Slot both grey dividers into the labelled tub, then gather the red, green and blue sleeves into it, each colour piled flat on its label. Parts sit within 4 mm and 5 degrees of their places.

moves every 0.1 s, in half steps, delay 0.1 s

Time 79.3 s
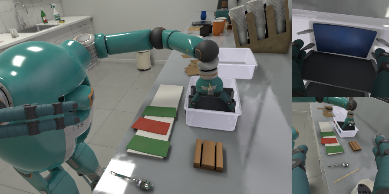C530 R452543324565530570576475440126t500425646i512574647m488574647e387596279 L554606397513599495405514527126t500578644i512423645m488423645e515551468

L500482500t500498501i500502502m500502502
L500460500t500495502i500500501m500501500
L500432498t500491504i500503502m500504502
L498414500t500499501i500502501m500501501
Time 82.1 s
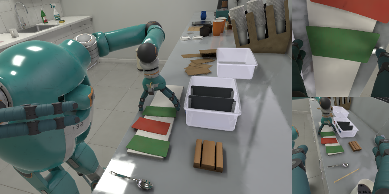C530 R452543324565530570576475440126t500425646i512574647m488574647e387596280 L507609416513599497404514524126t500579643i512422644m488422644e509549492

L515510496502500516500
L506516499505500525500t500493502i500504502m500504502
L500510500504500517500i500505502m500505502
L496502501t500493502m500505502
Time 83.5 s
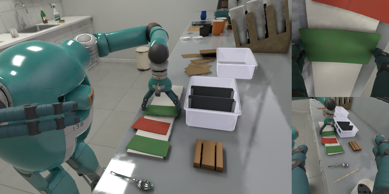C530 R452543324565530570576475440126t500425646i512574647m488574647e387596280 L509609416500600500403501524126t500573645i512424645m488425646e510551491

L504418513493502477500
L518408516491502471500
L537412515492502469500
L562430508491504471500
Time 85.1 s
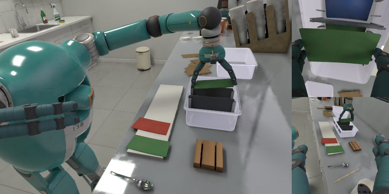C530 R452543324565530570576475440126t500425646i512574647m488574647e387596280 L560585416513599496405514529126t500573645i512424645m488425646e512541480

hold
L500514502498500500500
L500530504
L500550502
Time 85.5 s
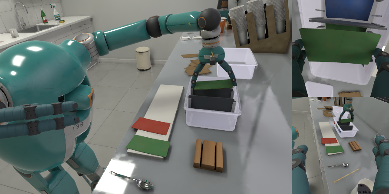C530 R452543324565530570576475440126t500425646i512574647m488574647e387596280 L560587416513599495405514529126t500573645i512425645m488425646e512541481

L500562500
L500566498
L500558500
L500546500
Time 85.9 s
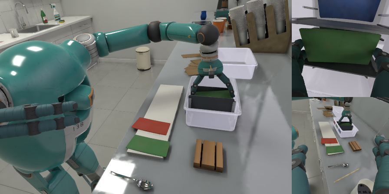C530 R452543324565530570576475440126t500425646i512574647m488574647e387596280 L560600416513599495405514528126t500573645i512425645m488425646e512547482

L500532500t500496502i500505502m500504502
L500516500t500499501i500502501m500501501
Lt500501500i500499500m500499500
Lt500501500i500497499m500498499
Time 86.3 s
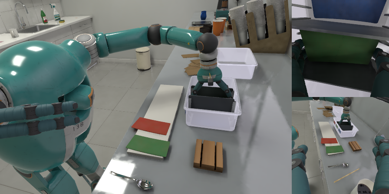C530 R452543324565530570576475440126t500425646i512574647m488574647e387596280 L560605416513599494405514528126t500575645i512424645m488425646e512551483

Lt500502500i500497499m500497499
Lt500501500i500498499m500498499
L500500500t500502499i500500499
hold
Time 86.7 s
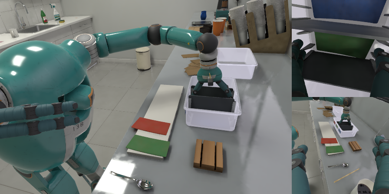C530 R452543324565530570576475440126t500425646i512574647m488574647e387596280 L560605416513599494405514528126t500577645i512422644m488422645e512551483

Li500501500
Li500502501
hold
L500498500t500499501m500503502
L500484500t500497502i500499500
L500464500t500493503i500502501m500506502
L500438500t500499500i500502501m500502500
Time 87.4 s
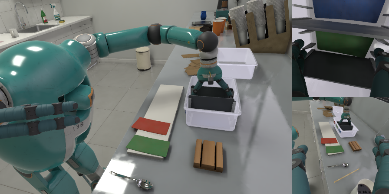C530 R452543324565530570576475440126t500425646i512574647m488574647e387596280 L560603416513599495405514528126t500575646i512423645m488425646e512550483

L498420500
L494408497498500500500
L487412494498500498500t500505498i500497499m500495498
L456438484497502490500t500504498e490464517
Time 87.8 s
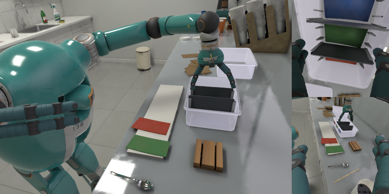C530 R452543324565530570576475440126t500425646i512574647m488574647e387596280 L559585416514599494405515528126t500575645i512425646m488426646e512543482

L425472475496504481500
L407494470497506477500
L403500470497506477500
L405506468496504481500
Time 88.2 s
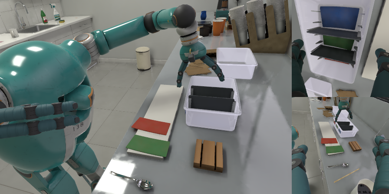C530 R452543324565529570576475440126t500425646i512574647m488574647e387596280 L543579411528596491409529531126t500579644i512423645m488422645e510538487

L405510466496504485500
L407514466499506492500
L408518465502506500500
L412526463503504510500
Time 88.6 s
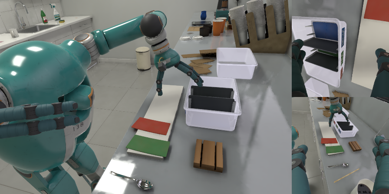C530 R452543324565530570576475440126t500425646i512574647m488574647e387596280 L522582404536592488414538533126t500579643i512423645m488422645e510537486

L416530463506502517500
L422532464507502521500e511504443
L427532467505502523500
L445524475504502519500
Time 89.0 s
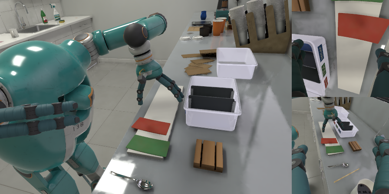C530 R452543324565530570576475440126t500425646i512574647m488574647e387596280 L506587397526596491411528536126t500579643i512423645m488422645e512538474

L462518483504502515500
L481508492
L494504497
hold
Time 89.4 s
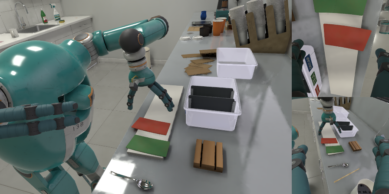C530 R452544324565530570576475440126t500425646i512574647m488574647e387596280 L497591393516598493409518538126t500579643i512423645m488422645e513540467

hold
L502518502500502502500
L500538504
L499560506501504504500
L499572506503504504500
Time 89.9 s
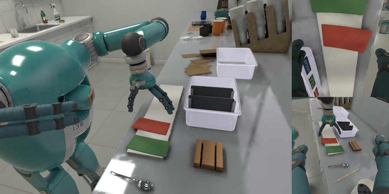C530 R452543324565530570576475440126t500425646i512574647m488574647e387596280 L497595394515599493409517538126t500579643i512423645m488422645e514542468

L500566504
L502548502500502500500
L508524497500502500500
L517508492
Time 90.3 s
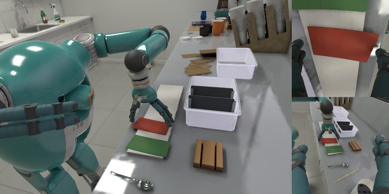C530 R452543324565530570576475440126t500425646i512574647m488574647e387596280 L497609394513599494410514541126t500579643i512423645m488422645e515550468

L521500491502500502500
L521502491501500506500
L513510494506500515500
L504516499509500521500t500493502i500505502m500505502
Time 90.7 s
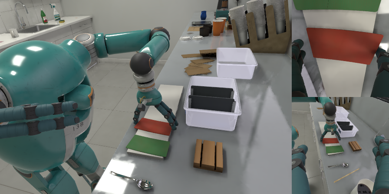C530 R452543324565530570576475440126t500425646i512574647m488574647e387596280 L501610392511599495410512541126t500579643i512423645m488422645e515551468

L500510500508500517500t500491502i500506502m500506502
L498502502
Lt500499501i500499500
Lt500495503i500503502m500504502
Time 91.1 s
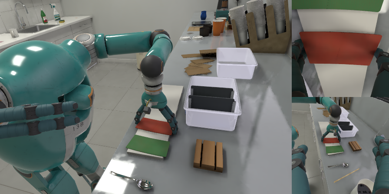C530 R452543324565530570576475440126t500425646i512574647m488574647e387596280 L501612392500600500409500541126t500574644i512424645m488426646e515553466

L500500500t500491504i500506503m500507503
Li500507503
Li500507502
hold
L500498500
L500482502
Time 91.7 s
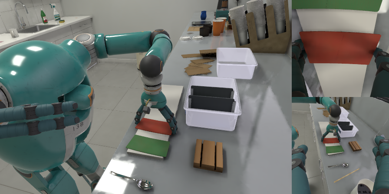C530 R452543324565530570576475440126t500425646i512574647m488574647e387596280 L501612393500600500409500541126t500574645i512424645m488426646e515553466

L501464506498500498500
L506442521495498489500
L511428540494496481500e492446547
L518420551493496477500
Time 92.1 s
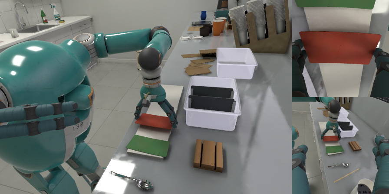C530 R452544324565529570576475440126t500425646i512574647m488574647e387596280 L501604395504600498409504541126t500574645i512424645m488426646e514549469

L527422556493496475500
L545434558493496477500
L561448558492498481500
L574464555494498483500
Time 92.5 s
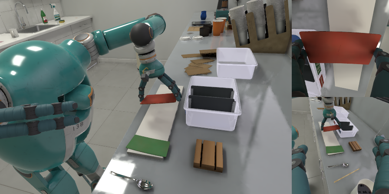C530 R452543324565529570576475440126t500425646i512574647m488574647e387596280 L508588406522597493410523537126t500574645i512424645m488426646e511538484

L582474552496498485500
L586480551496498485500
L589480549496496485500
L587486549497496494500
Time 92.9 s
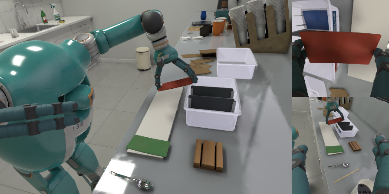C530 R452543324565529570576475440126t500425646i512574647m488574647e387596280 L524582416532594489413533535126t500574645i512424645m488426646e505537498

L591492547498496500500t500492502i500507503
L593502544501496508500
L594510540504494519500e510504485
L590518535507494525500
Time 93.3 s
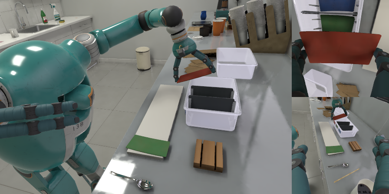C530 R452543324565530570576475440126t500425646i512574647m488574647e387596280 L546579428534593489412535532126t500574645i512424646m488426646e502538504

L583518530507494525500
L566516524506494521500
L544512517504496515500
L521506509
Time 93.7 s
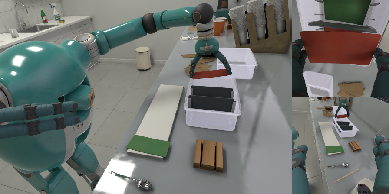C530 R452543324565530570576475440126t500425646i512574647m488574647e387596279 L564584435516599494406517529126t500574645i512424646m488426647e507540495

hold
hold
hold
L502512498500504500500
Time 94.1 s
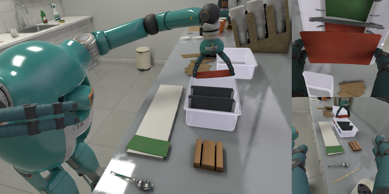C530 R452543324565530570576475440126t500425646i512574647m488574647e387596280 L566584436513599495405514528126t500574645i512424646m488426647e508541492

L502528496500508500500
L502548496
L500562498
L500566500
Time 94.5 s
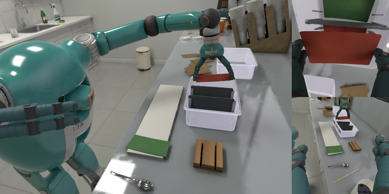C530 R452543324565530570576475440126t500425646i512574647m488574647e387596280 L567590435513599495406514532126t500574645i512424646m488426647e509543492

L500562500
L500546498
L500532498t500494502i500506502m500504501
L500516500t500498501i500502501m500501501
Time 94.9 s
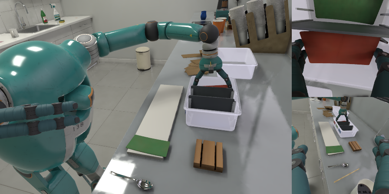C530 R452543324565530570576475440126t500425646i512574647m488574647e387596280 L567603435513599495406514532126t500574645i512424646m488426647e509549493

Lt500501500i500499500m500499500
Lt500502500i500498499m500498499
Lt500502500i500498499m500498499
Li500498499m500498499
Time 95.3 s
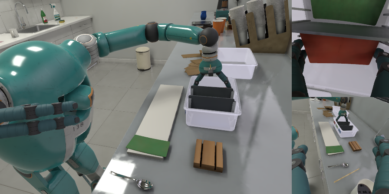C530 R452543324565530570576475440126t500425646i512574647m488574647e387596280 L567605435513599495406514532126t500576644i512423645m488425646e509550494

Lt500501499
Lt500501499i500499499
hold
hold
L500480500t500499501i500501501m500502501
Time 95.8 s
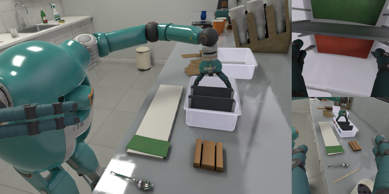C530 R452543324565530570576475440126t500425646i512574647m488574647e387596280 L567605435513599495406514532126t500578644i512422644m488423645e509550494

L500458500
L500430500t500498502i500503502
L498412498t500498501
L489404491498500498500
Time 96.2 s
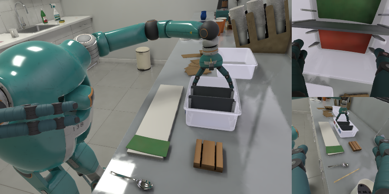C530 R452543324565530570576475440126t500425646i512574647m488574647e387596280 L567597435513599495406514532126t500577645i512423645m488425646e509546493

L476412481499500496500t500503498i500498498m500497498
L450444462497500492500i500497498
L426482443496500485500e490480515
L415500433496500483500e493488511
